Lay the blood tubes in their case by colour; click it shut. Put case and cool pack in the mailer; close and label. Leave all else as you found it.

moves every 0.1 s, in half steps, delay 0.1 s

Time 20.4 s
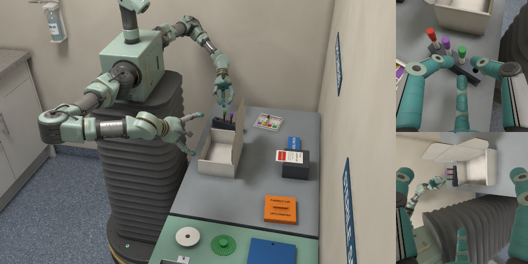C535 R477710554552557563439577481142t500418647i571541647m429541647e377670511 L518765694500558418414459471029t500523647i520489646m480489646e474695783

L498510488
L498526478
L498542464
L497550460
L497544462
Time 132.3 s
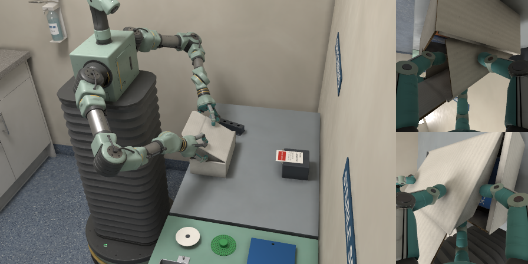C535 R489766600554561558455579458056t500465646i531520647m469518647e412709516 L500766645519562424574542553054t500535647i531482647m469484647e477708755

R496502503t500501500i499494500 L494502501m503497499
R502490500503500504500i499494499 L502490498499498504500m503497500
R509476494509508517500i499493499 L510476496499492518500e511486494
R516456487518518531500 L519458495498482537500e522468488
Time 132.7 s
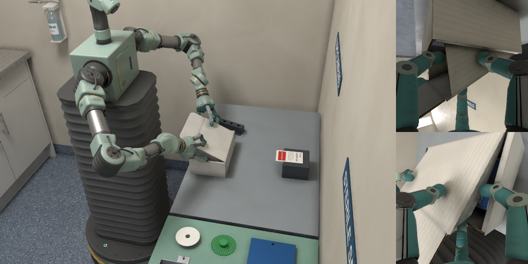C535 R488767600554561558459579454056t500464647i531520647m469518647e411709516 L499767645520562424577538551055t500535647i531482647m469482646e476709756

R525442481524526545500 L527444493499474551500e530452485
R532434476529532552500 L535436494498468561500t500499500
R534430474532534555500 L540432497499464563500t500500501
R529426469531534551500 L538426510500466561500t500501500
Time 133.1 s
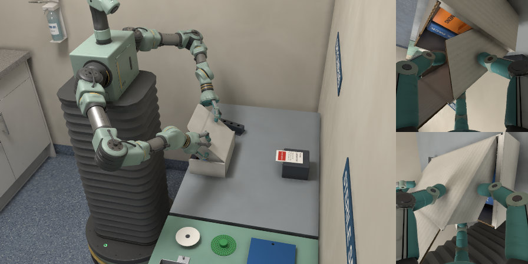C535 R491759597547565559437572471055t500465647i531516646m469518647e414702515 L504759644513565425557556559055t500535647i531482647m470480647e479704755

R515420461526530546500t500499500 L533422525499470553500t500501500m501502499
R495416450520524533500i500502500 L520414547501476538500m498502500
R478414441512516524500i501504501 L509412563501484526500
R470422444509512515500 L501422565501490516500
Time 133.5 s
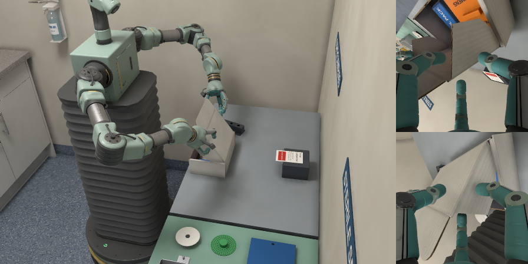C535 R494746589541568561418557492055t500464647i531515646m469518647e413692512 L509746650507568427529569567055t500536647i531482647m470482646e479694758

R471438452i501503500e458462481 L497438555500494510500
R481460471503504506500e478472490 L498460537499496506500
Ri500501500e491486495
R497490494
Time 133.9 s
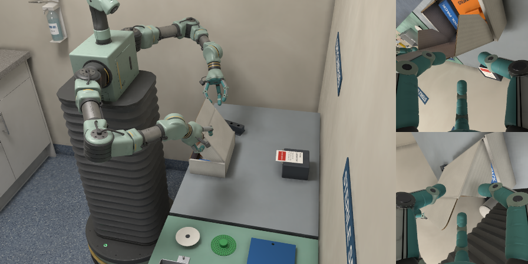C535 R490739583540568561416554496056t500464647i531518646m469518647e408688510 L509739656506568427524570568055t500536647i531482647m470482647e476690763

R498496498
hold
hold
L510488512505506495500t500504500i503499500m496498500
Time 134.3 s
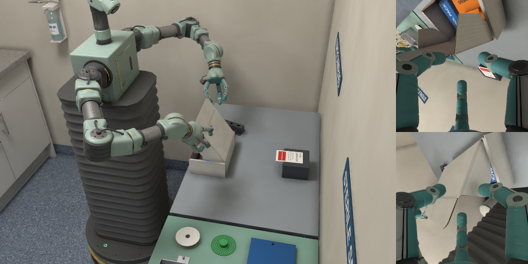C535 R490738583540568561415553496056t500464647i531518647m469518647e407687510 L509738657506568427523570567055t500536647i531482647m470482647e475690763

L531480525510512490500t500512500i511495500m489494500
L566476541514516489500t500520500i518491500m482490500
L600480548512516490500t500525500i522487500m478487500e526474473
L630494536510512496500t500524500i523487500m477487500e544488448
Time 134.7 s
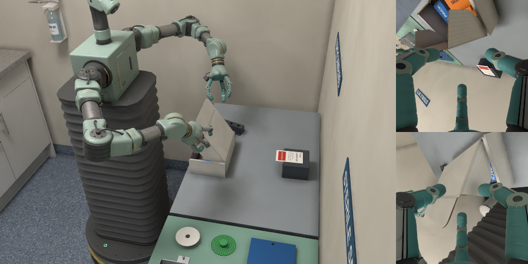C535 R490738583540568561415553496056t500464647i531518647m469518647e407687510 L515736661505572430530565569084t500551647i543476647m457475647e476688763

L645512515504508499500i516491499e558504423
L637534484499502506500t500510499
L617552459494498511500i503498499
L581562453490494514500
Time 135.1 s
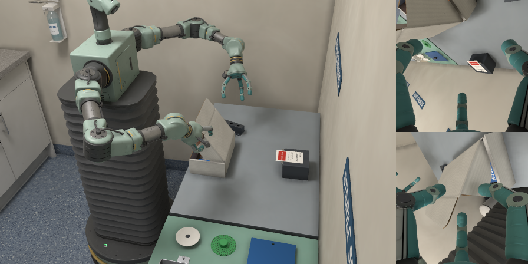C535 R490738583540568561415553496056t500464647i531518647m469518647e407687510 L538740662501573432532565569127t500572647i562465647m438464647e486689750

L548558461490490514500t500499500
L523540478t500499500
L507520491495494505500
hold
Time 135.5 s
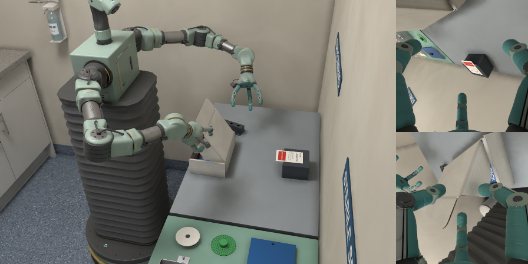C535 R490738583540568561415553496056t500464647i531518647m469518647e407687510 L544747657499570429525569568127t500572646i562464647m438464647e489694742

L498502500
hold
hold
hold
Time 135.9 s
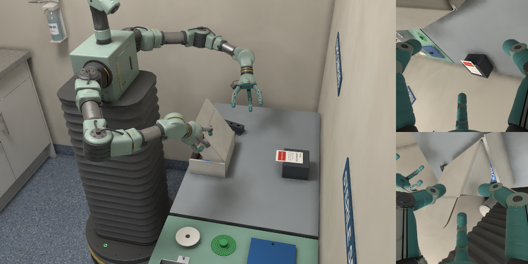C535 R490738583540568561415553496056t500464647i531518647m469518647e407687510 L544748657499569428524570567127t500572646i562464647m438464647e489695742

hold
B499501495
B495505482
B490510462
B486515446
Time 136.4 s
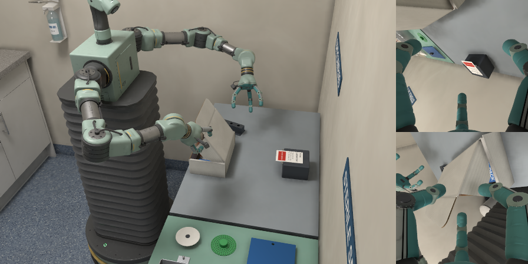C535 R489738581541568561415553498056t500464647i531518647m469518647e404687510 L544748655497569428525570567127t500572646i562464647m438464647e490695741

B484518438
B484518439
B487515448
B491510464
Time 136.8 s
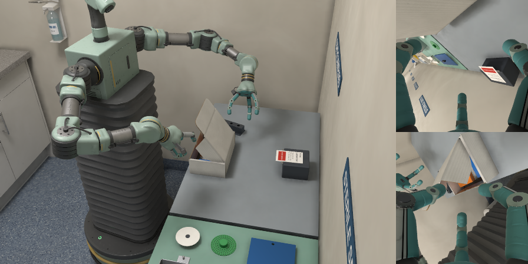C535 R471738574550568553416553511056t500464647i531518647m469518647e377687517 L538747637486569429536570562127t500572646i562464647m438464647e499695731

hold
hold
hold
hold
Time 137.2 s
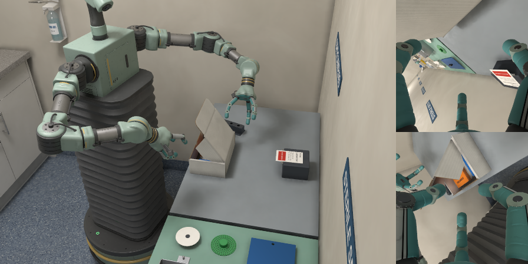C535 R465738572553568550417553516056t500464647i531518647m469518647e367688521 L536748631482569430540570559127t500572646i562464647m438464647e502695725

hold
hold
hold
hold
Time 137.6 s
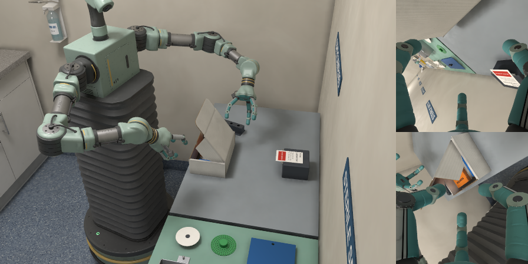C535 R465738571553568550417553516056t500464647i531518647m469518647e367687521 L536748630482569430540570559127t500572646i562464647m438464647e502695726

hold
hold
hold
hold
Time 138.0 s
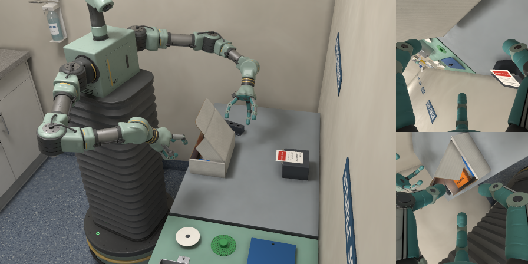C535 R465738571553568550417553516056t500464647i531518647m469518647e367687521 L536748630482569430540570559127t500572646i562464647m438464647e502695726

hold
hold
R497478509505496503500t500505500i495497500m504498500 L496510499499498504500
R497458519510490508500t500512500i489494500m510494500 L493524497495494509500
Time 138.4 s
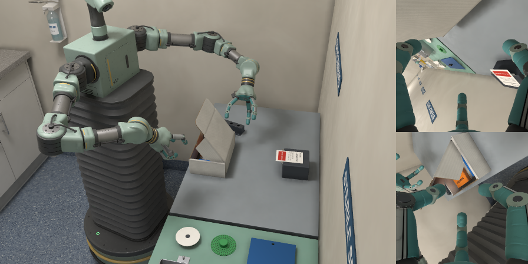C535 R465738572553568550417553516056t500464647i531518647m469518647e367687521 L536748631482569430540570559127t500572646i562464647m438464647e502695726

R501438551517482513500t500512500i489494500m510494500 L487542498493490516500
R508428582519476515500t500512500i489494500m511494500 L482550501489486518500
R526424611517474513500t500508500i493496500m508496500 L480546503489486518500
R545424628512474512500t500506498i492495497m508495497 L481536505491488516500
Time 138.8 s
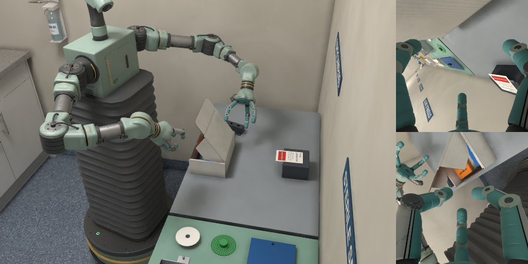C535 R465731577546567558413547514032t500477647i521512647m479512647e371686521 L534753630480566428533574559127t500572646i562464647m438464647e501699726

R566430633508478509500t500503500i497498500m503498500
R580436632505482505500t500505498i494496497m506497497e652470543 L490508504
R592446630502486502500t500512495i486492492m514492492
R600456629500488500500t500501500i498499500m502499500
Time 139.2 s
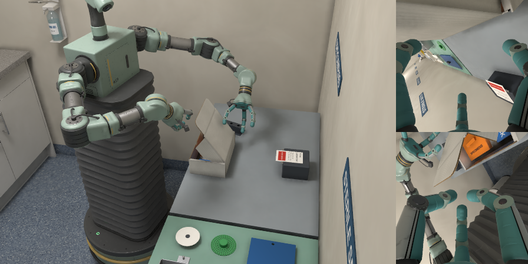C535 R473721596534566567409542505017t500483646i514508646m485508646e390682524 L532757630480562424525578557127t500572646i562464647m438464647e500704728

R604472628495492497500t500505498i493496497m507496497
R605486626493494495500t500494504i507504505m494504505
R597506623491496493500
R585522615488498492500
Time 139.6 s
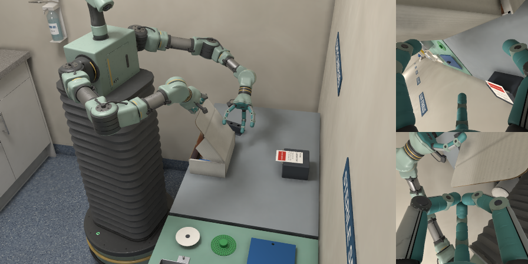C535 R489716616531567568409542499003t500489644i508504643m492505643e413678535 L532758630480562424524579557127t500572646i562464647m438464647e500704728

R557532594486500490500
R530534568486502490500
R509526539490502492500
L496496499
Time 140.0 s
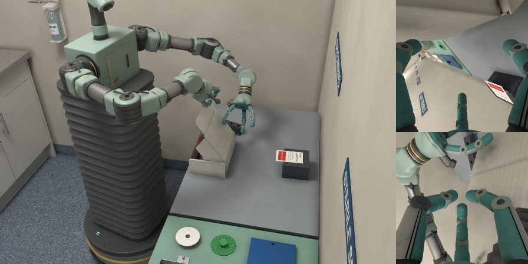C535 R500720632533570563411545495015t500484647i514508647m487508647e428677547 L532758631480561424524579557127t500572646i562464647m438464647e500704728

hold
hold
hold
hold
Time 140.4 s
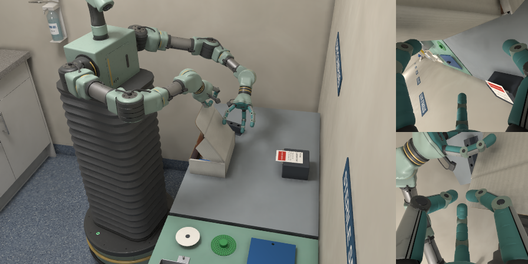C535 R501722634535571562412547495015t500484647i514508647m487508647e429677549 L532758630480562424525579557127t500572646i562464647m438464647e500704728

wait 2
L495496497
R495498497
hold
L496496499
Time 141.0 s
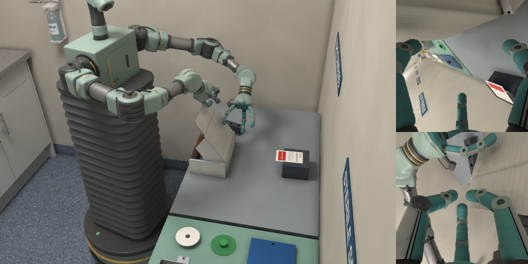C535 R501722634535571562412547495015t500484647i514508647m487508647e429677549 L532758630480561424524579557127t500572646i562464647m438464647e500704728

hold
hold
R481510505497496494500
R465524510494490489500
R446540516491482483500
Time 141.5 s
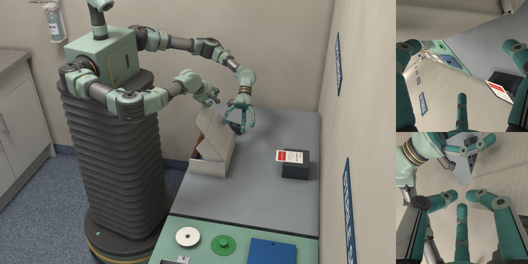C535 R500723634535571562413548494015t500484647i514508647m487508647e429677549 L532758630480561424524579557127t500572646i562464647m438464647e500704728

R436548517489478482500e487516486 L496498499
R430554520488476480500e485518486 L488504500
R428556521488474478500 L482512501
R429558523488474478500 L476518502
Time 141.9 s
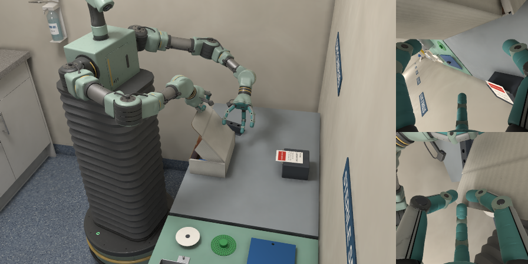C535 R491730637535571561419556482015t500484647i514508647m486507647e427679546 L532758630480561424525579557127t500572646i562464647m438464647e500704728

R428560521486474476500 L474522502
R432566520485472474500m499501500 L472522503
R438570519485470470500 L470524503
R446576518486470468500m499502501 L470524503
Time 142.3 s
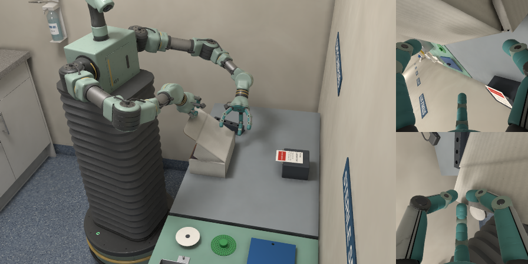C535 R481740640536571561431564467015t500484647i514508647m487506646e425683545 L528762631480561424524579557127t500572646i562464647m438464647e499706730

R450578517486470466500 L474522502
R456580516486470466500 L480514501
R462582515484468464500i500502500
R468582514483468462500m500499499e489564508
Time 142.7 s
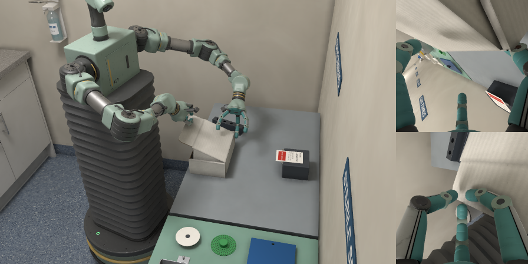C535 R474752642538569562449571452016t500484647i514507646m486509647e423693544 L525765631480561424525579557127t500572646i562464647m438464647e498708731

R471582511481468461500e488564510
R477576510481468459500e481570509
R481570507478466457500i500503501e473578509 L496498499
R485564507478464455500i500503501e467580508
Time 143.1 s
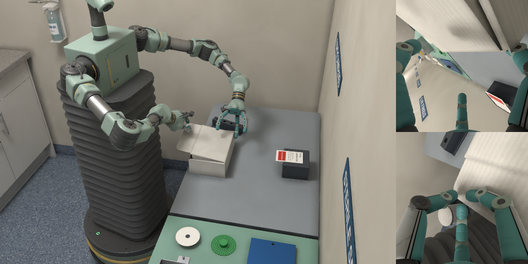C535 R471765644542566562474574438016t500484647i514507646m486508646e421704545 L525765631480562424525578557127t500572646i562464647m438464647e498708731

R489558506476462453500e465578510
R493554505473462452500e466572512
R497548505471462450500e468568514
R501544504471464450500i501502501e470560513
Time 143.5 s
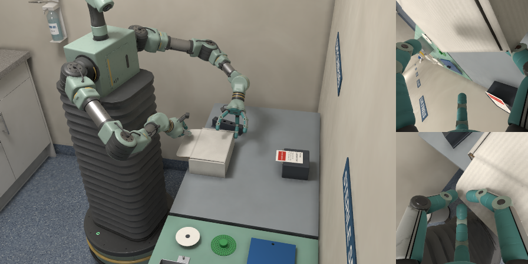C535 R469774645545564562506568427016t500484647i514507646m486508646e415716546 L525765631480562424525578557127t500572646i562464647m438464647e498708731

R503540504471466452500e470558513 Lt500500501
R506530501477472461500e476544512
R508518501483480471500i501506502e483530509
R514502498489486482500e495512505
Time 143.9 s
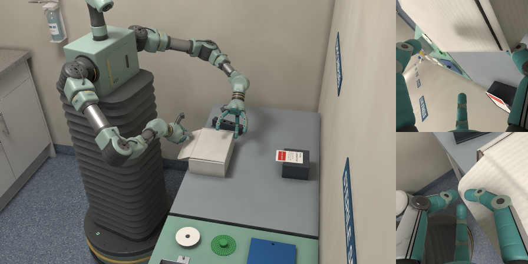C535 R470779645549561562534552422015t500484647i514505646m486508646e410725548 L525765631480562424525578557128t500573647i562464647m438464647e498708731

R518488497492490487500i501507502e502500502
R520476497489488484500i502508503e506494501 Lt500499500
R524468496486486476500i504508503m501501500e508490499
R525462494483482471500i504508503m504502500e510488498
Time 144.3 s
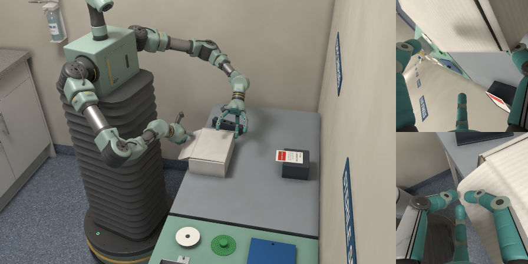C535 R472778645550560562544545422016t500484647i511507646m482506647e409727549 L525765631480562424525578557128t500572647i562464647m438464647e498708731

R527460493483482471500i504507503m506502500e510486496
R529458493483484473500i503505502m508501499e510488498 Lt500498500
R533456492485486474500i502503501m511504498e508490499
R535456490488490478500i502501500m514506498e506494501 Lt500497500
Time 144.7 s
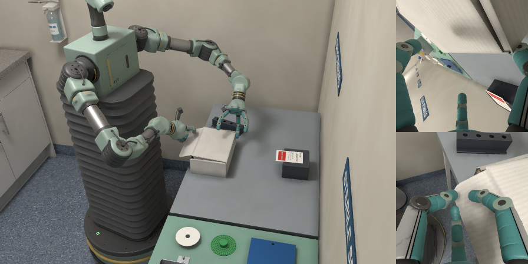C535 R475773645553558562557531424023t500484647i515512648m476500647e410726548 L526765631480562424527578556129t500574646i562464647m438464647e498708731

R537460490493496485500m516509498e502500502
R539460489501506494500i501501501m518511498e501506506 Lt500495501
R539466489509514503500i499502501m519511497e499510506
R536474488516518507500 Lt500494501
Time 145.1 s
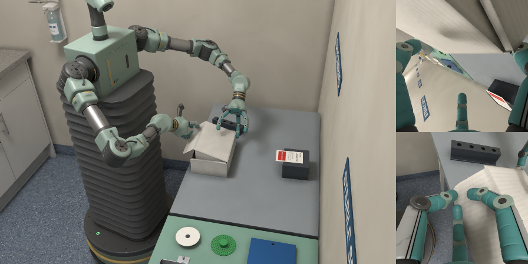C535 R479768644555556562560524424020t500484647i517508647m481502647e410726548 L526765631481562424528578556129t500575646i562464647m438464647e498708731

R540484487517518505500i497503500m513509497 L486500498
R533496492511510502500i498500499m506508498 Lt500494501
R523500492501502494500i498498499m501506500 Lt500496501
Rm498507502 Lt500497501
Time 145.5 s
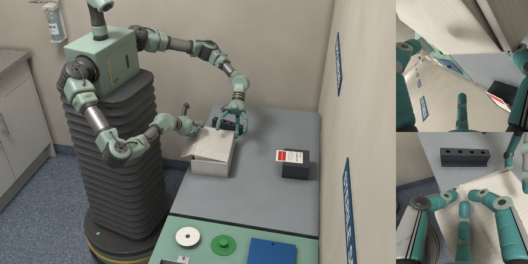C535 R485766642559554561554530421013t500484647i515510647m496508643e409728550 L525766631480562424526578557126t500570646i562464647m438464647e498708731

R508500497m496508503 Lt500498501
Ri500499499m495508503
Rm494507503
Ri500499500m493505503 Lt500499501
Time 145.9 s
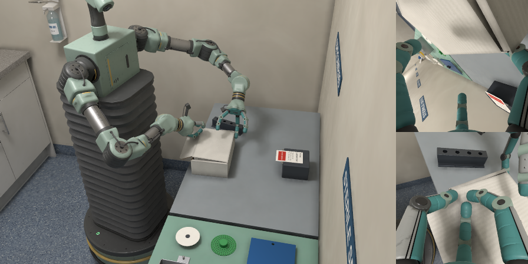C535 R487766642559553560555528421014t500484647i514508647m494512645e410728550 L525766631480562424525578557126t500570647i562464647m438464647e498708731

Rm493505503 Lt500499500
Rm493503502
Rm494502502 Lt500499500
Rm494501502
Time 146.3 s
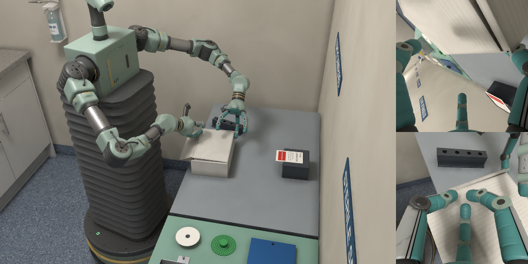C535 R487766641560553560555528421017t500484647i514508647m489513647e410728550 L525766631480562424525578557127t500571647i562464647m438464647e498708731

R496496499503502504500m494500502 Lt500500501
R494494501508506511500m495499501 Lt500501500
R490490502514514522500m495498501
R488488502522520533500m497497500
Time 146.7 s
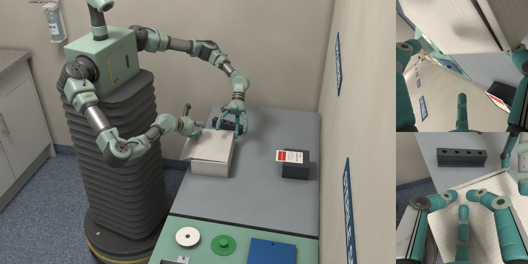C535 R487766641559554560553531421018t500484647i514508647m484512648e410728550 L525766631479562424525578557127t500572647i562464647m438464647e498708731

R487486504526526542500m501497499
R486486502528528546500m503498499
R485484505531530547500
R484484503531530549500
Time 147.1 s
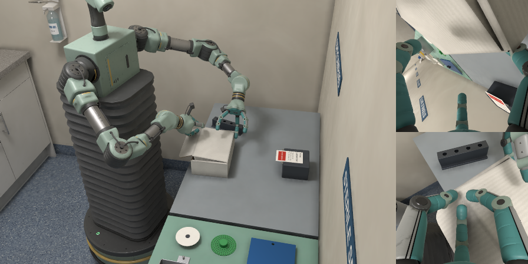C535 R485764642555558560533551420017t500484647i514508647m485509647e410729550 L525766631480562424525578557127t500572647i562464647m438464647e498708731

R484484503531530549500
R484484503531530549500
R484484503531530549500
R484482503531530549500
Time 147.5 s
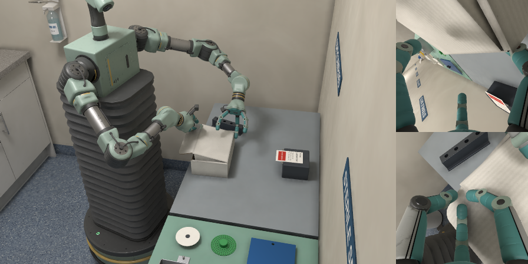C535 R483763642549562561505568427016t500484647i514508647m486508647e410730551 L525766631480562424525578557127t500572647i562464647m438464647e498708731

R482470503526526544500
R478452504521520537500
R476432504513512528500
R480416503505506519500
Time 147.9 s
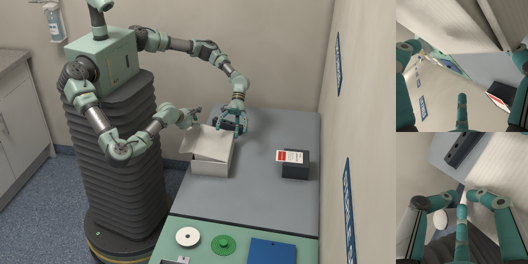C535 R480758643543564564479576438016t500484647i514508647m486508647e410730552 L525766631480562424525578557127t500572647i562464647m438464647e498708731

R486418502500502514500
R494426503
R498446500499498506500
R498466500 Lt500500499
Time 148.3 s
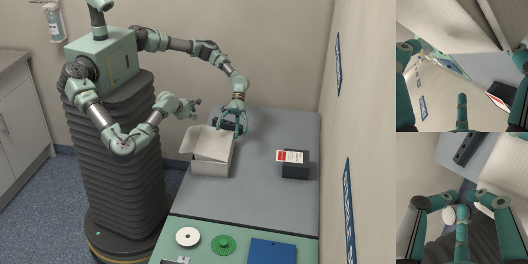C535 R479747643539567564472574439016t500484647i514508647m486508647e415723551 L525766631480562424525578557127t500572647i562464647m438464647e498708731

hold
hold
hold
R498496500
Lt500500501
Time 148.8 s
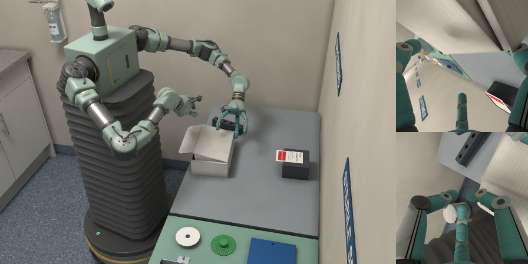C535 R479744643537567564472574439016t500484647i514508647m486508647e417720550 L525766631480561424525579557127t500572646i562464647m438464647e498708731

hold
hold
R498498498
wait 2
R490514502497494492500
R481532505491486483500
R469556509487478472500e475522494
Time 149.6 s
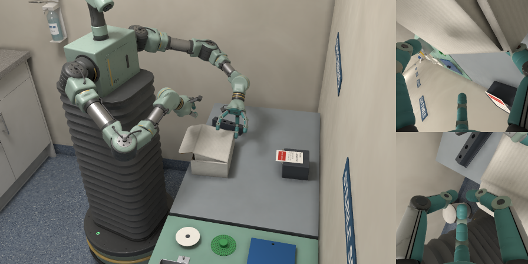C535 R479745643538567564474574438016t500484647i514508647m486508647e417720550 L525766631480562424525578557127t500572647i562464647m438464647e497708731

R459572511484472466500e466530494
R457580512481468463500
R457578512481468463500
R465568510484472466500
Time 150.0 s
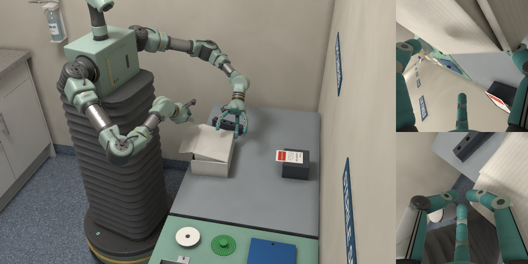C535 R474755645540566564496571430016t500484647i514508647m486508647e412725549 L525766631480562424525578557127t500572647i562464647m438464647e498708731

R475554508487476472500
R485544505490482477500
R492538501490484479500
R500532500491486481500
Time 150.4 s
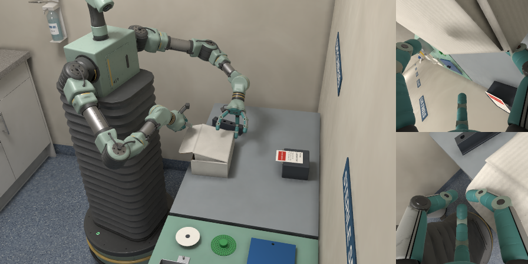C535 R470764646542564565515565426016t500484647i514508647m486508647e408729549 L525766631480562424525578557127t500572647i562464647m438464647e498708731

R506524499490484479500
R510518498488484478500
R512514498485480474500 Lt500500499
R512516500482476467500
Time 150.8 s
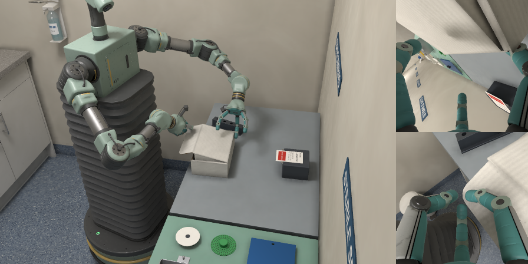C535 R471768646543563565528559424016t500484647i513507646m486508647e407730550 L525766631480562424525578557127t500572647i562464647m438464647e498708731

R512516500479474463500i502502501
R508516501482476465500
R506512501485480472500i502503501m502500499
R504506499491488481500i502503501m503501499 Lt500500501
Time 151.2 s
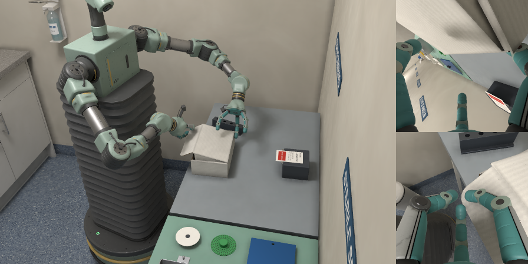C535 R473771646546561564548544424016t500484647i513506646m484507647e408729550 L525766631480562424525578557128t500572646i562464647m438464647e498708731

R502502500i502503501m504501499
Ri502504501m505501499
Ri503504501
Rm506502498
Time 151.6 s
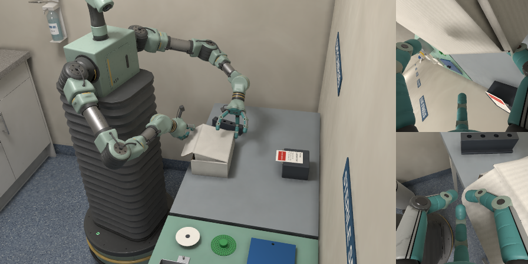C535 R474772646547560564553539425017t500484647i514507646m484507647e408729550 L525766631480562424525578557128t500572647i562464647m438464647e498708731

R500496500500500500500
Ri502504502
Rm505502499
hold
R504498499497496492500m505502499
R508500499493492485500
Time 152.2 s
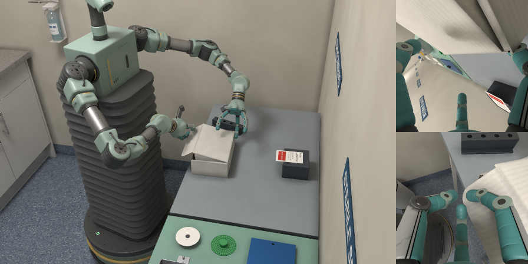C535 R473772646547560565554539425017t500484647i514508646m485508647e408729550 L525766631480562424525578557128t500572647i562464647m438464647e498708731

R514502498487484474500m506502499
R518502497482480469500m506502498 Lt500499500
R522496496485482470500
R524486496488488476500m507502498
